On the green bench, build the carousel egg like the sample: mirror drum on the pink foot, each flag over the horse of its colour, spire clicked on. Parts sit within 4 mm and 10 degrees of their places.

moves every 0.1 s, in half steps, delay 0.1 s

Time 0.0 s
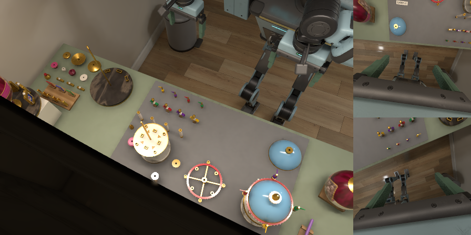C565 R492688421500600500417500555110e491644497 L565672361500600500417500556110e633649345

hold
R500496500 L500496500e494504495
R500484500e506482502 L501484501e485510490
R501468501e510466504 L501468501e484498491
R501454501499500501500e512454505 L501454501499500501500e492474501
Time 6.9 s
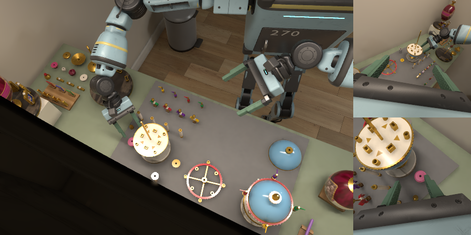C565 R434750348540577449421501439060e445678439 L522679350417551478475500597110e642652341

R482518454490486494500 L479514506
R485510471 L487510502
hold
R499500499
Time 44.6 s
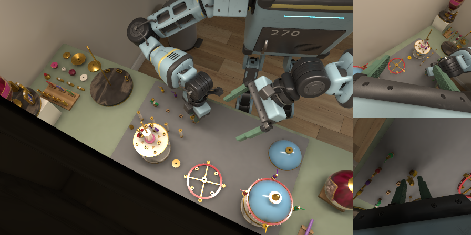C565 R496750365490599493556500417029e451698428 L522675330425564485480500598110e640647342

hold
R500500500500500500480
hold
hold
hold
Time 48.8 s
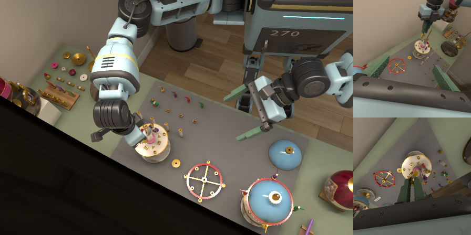C565 R452712329510599508441500581010e455651402 L522675330425564485480500598110e640647342

R500534500
R500514500
hold
hold
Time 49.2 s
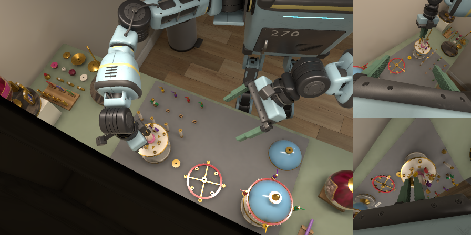C565 R452718329510599507442500581010e455654402 L522675330425564485480500598110e640647342

hold
R499502501500498497500
R496504502502496494500
R496506502502496494500
R500508500
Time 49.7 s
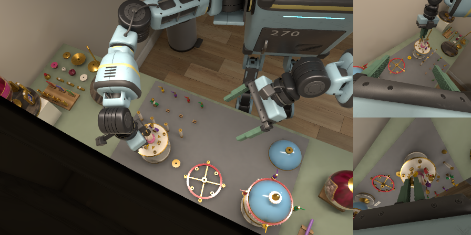C565 R452718330512599508441500581010e455655402 L522675330425564485480500598110e640647342

R500510500
R500510500
R500510500
R500510500
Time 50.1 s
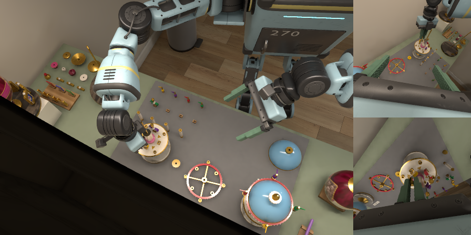C565 R452720330513599509440501580010e455656401 L522675330425564485480500598110e640647342

R500510500
R500500500
hold
hold
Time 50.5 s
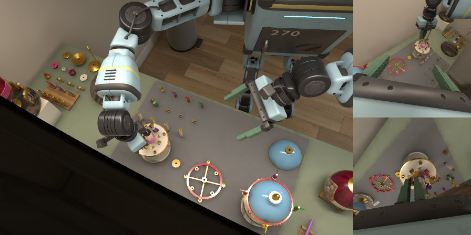C565 R452721330513599509440501580010e455656401 L522675330425564485480500598110e640647342

hold
hold
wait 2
R500492500
R500484500
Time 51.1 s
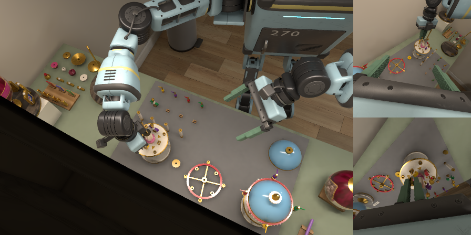C565 R452721330513599509440501580010e455656401 L522675330425564485480500598110e640647342

R500486500
hold
hold
R500502500501498501500
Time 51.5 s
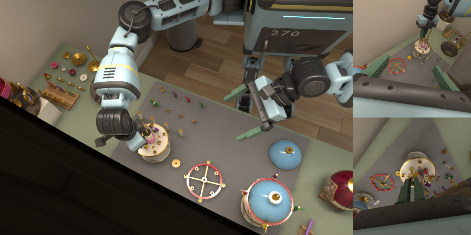C565 R452719330513599509440501580010e455655401 L522675330425564485480500598110e640647342

R500504500501496499500
R501506499501494499500
R500506500501496499500
R500506500
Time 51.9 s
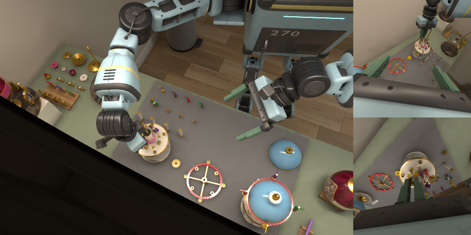C565 R452720330513599510438500578010e455656400 L522675330425564485480500598110e640647342

R500508500
R500510500
R500510500
R500510500
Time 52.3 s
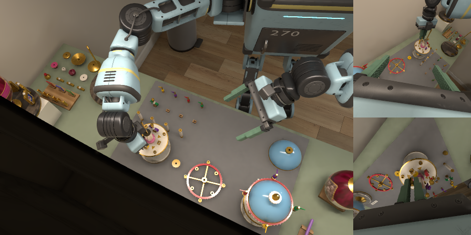C565 R452721330514599510438501578010e455656400 L522675330425564485480500598110e640647342

R500500500
hold
hold
R500500500
